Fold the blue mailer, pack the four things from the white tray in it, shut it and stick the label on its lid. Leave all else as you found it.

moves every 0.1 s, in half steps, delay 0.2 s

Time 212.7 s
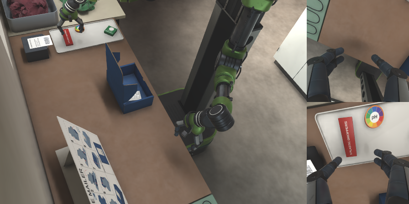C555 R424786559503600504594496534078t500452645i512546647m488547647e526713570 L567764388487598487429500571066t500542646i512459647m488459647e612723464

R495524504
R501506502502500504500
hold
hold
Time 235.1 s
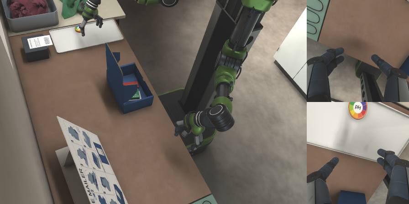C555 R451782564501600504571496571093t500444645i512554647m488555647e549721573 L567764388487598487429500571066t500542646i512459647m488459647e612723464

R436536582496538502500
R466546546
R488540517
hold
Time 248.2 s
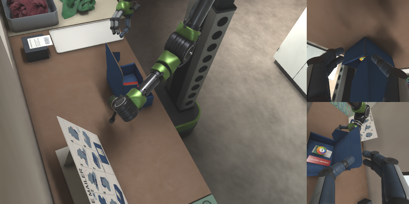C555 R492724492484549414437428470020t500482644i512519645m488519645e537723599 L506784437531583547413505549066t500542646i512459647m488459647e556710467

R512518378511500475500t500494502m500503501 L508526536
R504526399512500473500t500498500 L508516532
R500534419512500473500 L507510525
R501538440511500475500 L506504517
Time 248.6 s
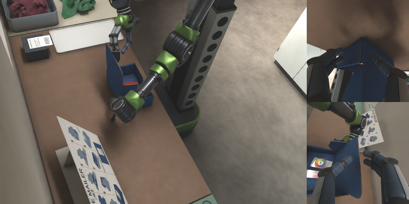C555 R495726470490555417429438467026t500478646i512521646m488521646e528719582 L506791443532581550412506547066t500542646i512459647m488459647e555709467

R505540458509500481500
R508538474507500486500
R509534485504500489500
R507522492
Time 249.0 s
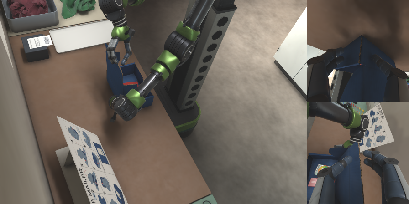C555 R495733459498561421422450463026t500478645i512521646m488521646e523714571 L507792445531581550412506546066t500542646i512459647m488459647e556711470

R504510498
hold
hold
hold
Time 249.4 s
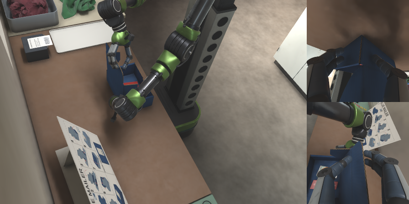C555 R496736458500562422420453463026t500478645i512521646m488521646e522713569 L507792445531581550412506546066t500542646i512459647m488459647e556711470

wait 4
Rt500505500i500495500m500495500
hold
Rt500505500i500495500
Rt500505500i500495500m500495500
Rt500505500i500495500m500495500
Rt500505500i500495500m500495500
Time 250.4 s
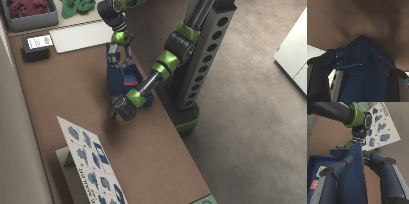C555 R496736458500562422420453463018t500483645i512517647m488517646e522713569 L507792445531581550412506546066t500542646i512459647m488459647e556711470

Rt500505500i500495500m500495500
Rt500505500i500498500m500495500
Rt500499500i500500499m500495500 L502498504
Ri500500499m500495500
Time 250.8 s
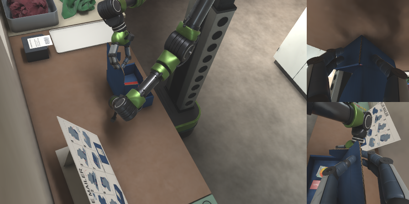C555 R496736458500562422420453463008t500488646i512513647m488512647e522713569 L507792445531581550412506546066t500542646i512459647m488459647e556711470

Rt500502499i500498499m500499500
Rt500512495i500491497m500494497
Rt500521490i500484493m500488493
Rt500525486i500478490m500484491
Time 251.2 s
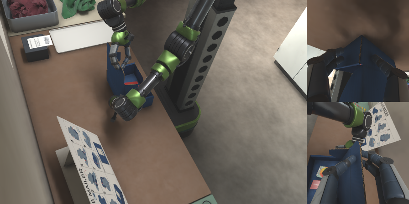C555 R496736458500562422420453463006t500488646i512513647m488507647e522713569 L507792445531581550412506546066t500542646i512459647m488459647e556711470

Rt500522487
Rt500521488
hold
hold
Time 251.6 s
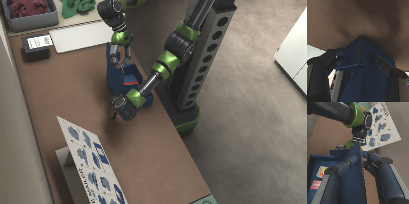C555 R496737458500562422420453463000t500492644i512512646m488504645e522713569 L507792445531581550412506546066t500542646i512459647m488459647e556711470

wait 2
R512498508498500505500
R532500516494500511500
R554506526490500522500
R565512532485500535500
R570522534480500547500
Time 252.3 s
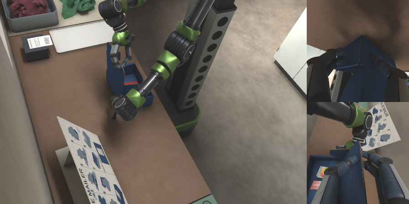C555 R497737458499562421421452463000t500492644i512511646m488504645e523714570 L507792445531581550412506546066t500542646i512459647m488459647e556711470

R565534532477500555500
R557544529474500558500
R549554526473500561500t500519490i500478490 L501498502
R541566523472500563500t500517491i500477489m500483491
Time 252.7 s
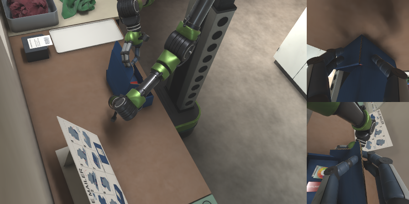C555 R507738463486551415434432469000t500493643i512511646m488505645e533720583 L507792445531581550412506546066t500542646i512459647m488459647e556711470

R536578521473500565500t500518490i500479491m500483492
R528586518474500563500
R523582516476500557500i500483493m500480491
R519574513479498549500i500485493m500478489
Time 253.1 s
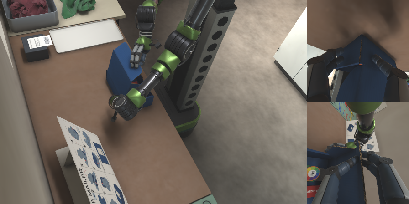C555 R514746466471529409461409483000t500496642i512510646m488509646e541723597 L507792446531581549411506546067t500543646i512459647m488459647e556711470

R517566512483498541500i500487494m500476489
R513554509488498527500t500520488m500477490 Lt500499500
hold
hold
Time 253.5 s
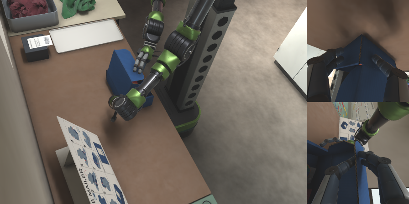C555 R517755467466507406491401496000t500495643i512508645m488513647e542723604 L507792446531581550412506546067t500543646i512459647m488459647e556711470

R501520502504500498500
hold
Rt500519488i500488494
Lt500499500
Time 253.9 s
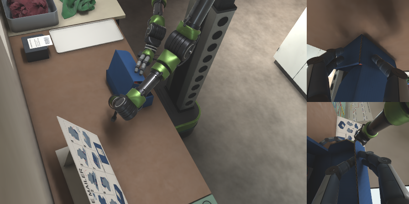C555 R518758468466500406498400501000t500495643i512508646m488515647e542723605 L507792446531581549412506546066t500542646i512459647m488459647e556711470

Rt500514492i500491496m500479493
R500516504t500505498i500497499m500493498
R502516510t500499500i500501500m500501500 L502498499
R509512529t500498500i500502500m500501500 L504496494502498499500
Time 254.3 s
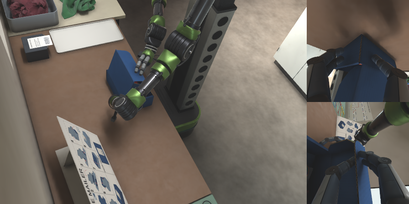C555 R518758468466500406499400501000t500495643i512509646m488516647e542723605 L507792446531581549412506546066t500542646i512459647m488459647e556711470

R516504545505500496500t500497500i500502500m500501500 L510492482501496497500
R517482538508502488500t500496500i500502499m500501499 L521480455498486492500t500498500
R515456513514504474500t500485501i500511499m500508498 L533472432499474487500t500499500
R508424479525506449500t500476502i500520499m500518498 L541474431500458487500t500501500
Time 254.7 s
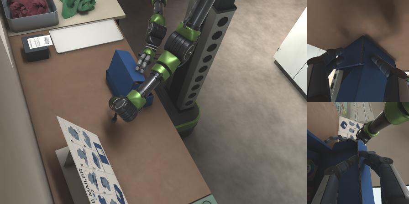C555 R520759472466503406497400499008t500493644i512513647m488521648e543723608 L508791444531580551411506545066t500542646i512459647m488459647e556711469

R504404456536508429500t500472502i500529498m500524499 L544486447504446489500t500501500
R497418455536506429500t500470501i500531499m500528499 L549498473512438497500
R489444466532506439500t500473500i500525500m500528499 L557508496518432505500
R477472478527504453500i500514501m500515500 L564514510523430512500
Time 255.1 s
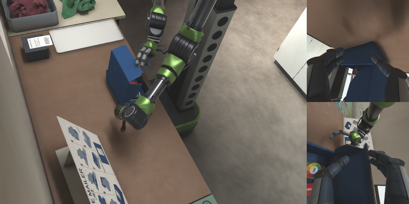C555 R520749469465525410469406486055t500467646i512537646m488540647e542723605 L513788434524578558404512523066t500542646i512459647m488459647e559709465

R468484482524506456500t500490499m500502500 L569516521527426516500
R453490480531508448500i500501500 L589522532535408524500
R441496472541508435500 L608528543542392529500
R438506469547508426500 L606528555540394530500
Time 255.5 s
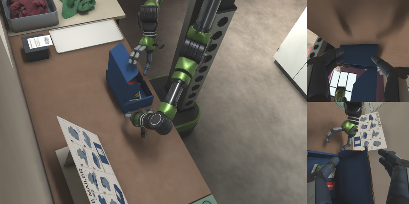C555 R517744464473548416443422474096t500444646i512556647m488558646e540722591 L523790435493570571401505485066t500542646i512459647m488459647e572715471

R445520472550506422500 L586522564533410524500
R463530482544504432500 L555516576522432519500
R484534490536502444500 L525512583515450513500
R505532498527502459500 L498508578509466509500
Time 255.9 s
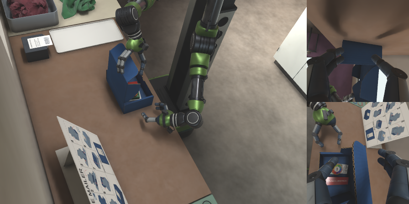C555 R508747460495574433417459461096t500443645i512555647m488556646e529716572 L538794443443550566424500435066t500542646i512459647m488459647e585722490

R523526503523502468500 L478506563505480506500
R541518512519502474500 L475502542502488505500
R556510521516500477500 L479502525
R566508529514500478500
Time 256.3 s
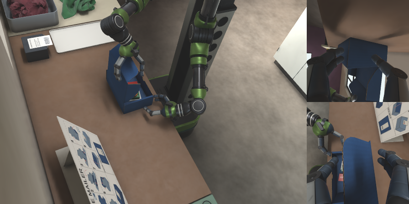C555 R510753459515583447410489458096t500443645i512555647m488556646e521708560 L536795455429543555439500421066t500542646i512459647m488459647e586723510

R572510533512500479500
R571518536511500480500m500499500
R566528534510500482500
R558536531508500483500m500496501
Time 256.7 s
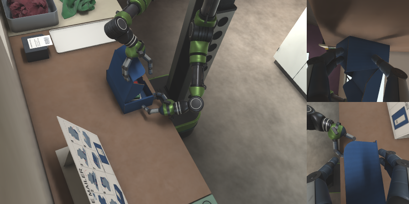C555 R521755464524585453409503458097t500443645i512556646m488559646e524710563 L535796456428542554440500420066t500542646i512459647m488458647e587723511

R549540526507500486500m500495501 L503498501m500501500
R540540521506500489500m500494501 L511498495500502500500
R532536516503500492500 L519496485499504498500
R520524511502500495500m500496501 L526494466498510496500
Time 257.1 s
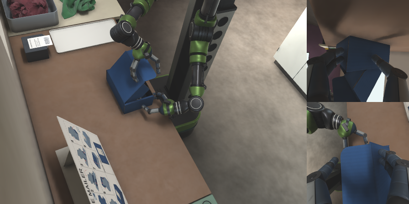C555 R529760468530584456410511458096t500443645i512556646m488557646e526712565 L535795456428542554440500420066t500542646i512459647m488459647e587723511

L526492446495520494500
L505490425491536489500
L478486413484554485500
L437478419475578479500
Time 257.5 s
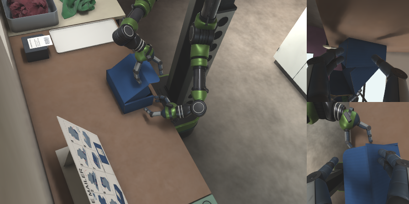C555 R532763469533584457410514458095t500443645i512556646m488555647e528713567 L539795450432545559435500424066t500542646i512459647m488459647e587723505

L408470434463594473500
L402468455461596472500
L409470469464588475500
L419474478468580477500
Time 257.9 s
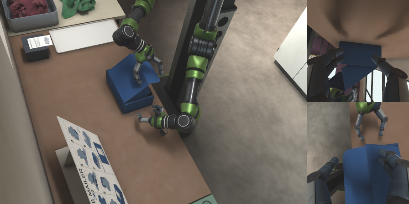C555 R532764469533584457410514458095t500443645i512556646m488555647e528713567 L530792438468560573409501458066t500542646i512459647m488459647e582720482

Rm500499500 L425476481469578481500
L429478489473580488500
L429482499479582497500
L434490524488574508500
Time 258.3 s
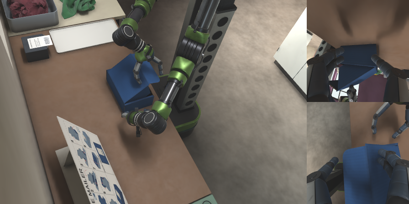C555 R532764469533584457410514458095t500443645i512556646m488555647e528713567 L518789433510575566401510503066t500542646i512459647m488459647e569714469

L441500549496562515500
L459508560500540515500
Rm500499500 L477514561501522511500
L497516552
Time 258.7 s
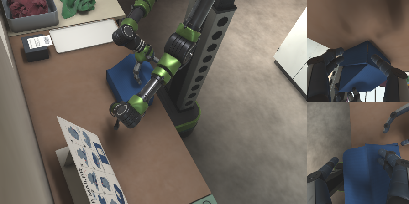C555 R532764469533584457410514458095t500443645i512556646m488555647e528713567 L507788436531580552409508541066t500542646i512459647m488459647e555707463

L507518543
Rm500499500 L509512529
hold
L503502507
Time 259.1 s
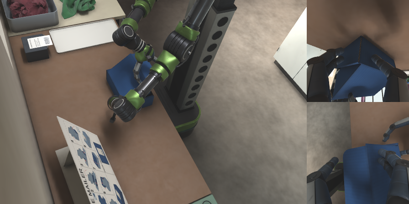C555 R532764469533584457410514458095t500443645i512556646m488555646e528713567 L506791444532581550412505547066t500542646i512459647m488459647e555710468

hold
hold
Rm500499501
R500498504498498501500t500509500i500491500m500491500 L503498503
